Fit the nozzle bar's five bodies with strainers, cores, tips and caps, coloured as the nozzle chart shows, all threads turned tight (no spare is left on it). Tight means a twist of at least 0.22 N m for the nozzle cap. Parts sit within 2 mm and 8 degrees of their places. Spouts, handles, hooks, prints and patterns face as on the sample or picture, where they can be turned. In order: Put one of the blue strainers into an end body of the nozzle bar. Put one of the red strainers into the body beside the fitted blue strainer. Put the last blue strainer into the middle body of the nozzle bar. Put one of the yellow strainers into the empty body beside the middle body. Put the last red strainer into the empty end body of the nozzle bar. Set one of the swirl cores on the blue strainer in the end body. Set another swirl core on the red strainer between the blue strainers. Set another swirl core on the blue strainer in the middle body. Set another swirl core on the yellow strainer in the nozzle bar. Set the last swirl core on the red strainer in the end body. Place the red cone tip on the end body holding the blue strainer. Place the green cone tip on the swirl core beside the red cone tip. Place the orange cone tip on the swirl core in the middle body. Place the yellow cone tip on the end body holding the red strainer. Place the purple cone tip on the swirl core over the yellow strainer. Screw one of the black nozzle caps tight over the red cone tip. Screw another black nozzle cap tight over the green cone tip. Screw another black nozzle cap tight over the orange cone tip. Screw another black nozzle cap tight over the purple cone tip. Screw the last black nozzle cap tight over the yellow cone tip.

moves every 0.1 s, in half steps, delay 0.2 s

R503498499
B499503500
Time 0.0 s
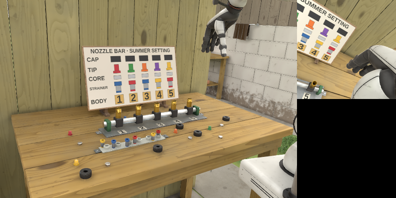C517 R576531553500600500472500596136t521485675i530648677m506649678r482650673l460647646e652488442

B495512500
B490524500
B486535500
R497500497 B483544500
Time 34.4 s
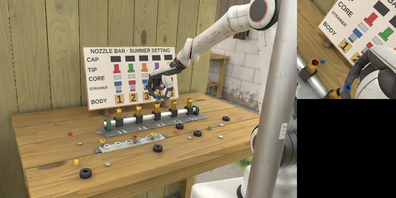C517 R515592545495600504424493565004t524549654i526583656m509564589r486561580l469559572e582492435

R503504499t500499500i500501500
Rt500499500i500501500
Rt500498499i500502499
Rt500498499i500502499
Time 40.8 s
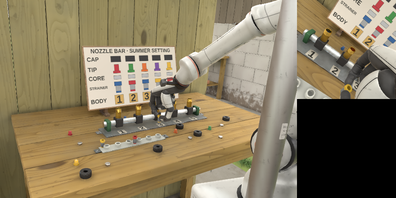C517 R517600509496600505447494584004t524548654i525582657m509564589r485561580l469560572e594488407

R538454584503494499500
R538452588500492500500
R540450589500492500500
R541452592503492499500
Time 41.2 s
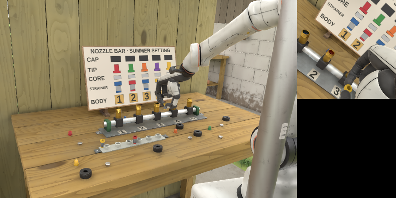C517 R524591526496600505443493582004t524548654i525582657m509564589r485561580l469560572e591487413

R540470589503492499500
R538492584502494501500
R533506571502494501500
R524510551
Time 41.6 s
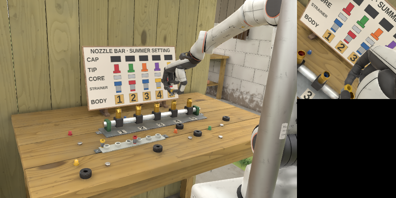C517 R534582548496600504437494578004t524548654i525582657m509564589r485561580l469560572e587490429

R513508525503498499500
R504502506
hold
hold
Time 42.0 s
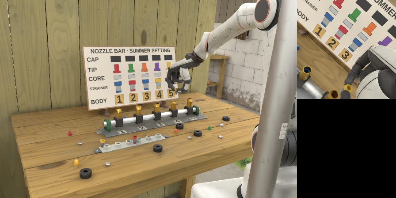C517 R538584558496600504435494576004t524548654i525582657m509564589r485561580l469560572e587492436

hold
hold
R502498496
hold
R502496496
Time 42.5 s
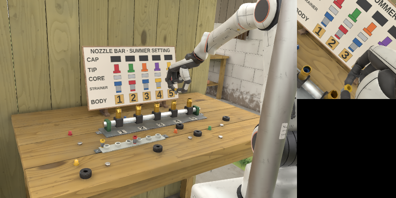C517 R538584558496600505435493576004t524548654i525582657m509564589r485561580l469560572e587491436

hold
hold
hold
R497510497
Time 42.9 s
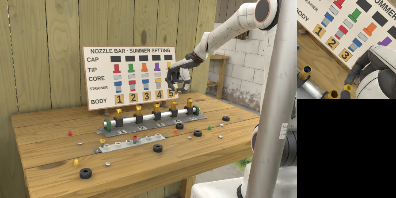C517 R538583558496600505435493576004t524548654i525582657m509564589r485561580l469560572e587491435

R493522497
R492530499
R496532500
R499532497
